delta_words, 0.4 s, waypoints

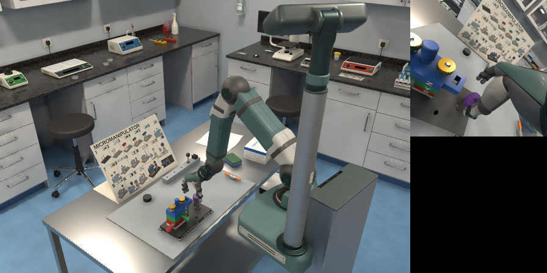R -56 1028 1311, 0 100 0, -70 0 71, 76, tips 15 1 124, 24 92 126, 7 92 125. Base. Camera 1125, 0 49 87, 100 0 0

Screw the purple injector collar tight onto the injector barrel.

R right 2 near 3 tipaway 1 ccw 2 tipright 1 close 14t500510500i500492500m500491500 B500500500
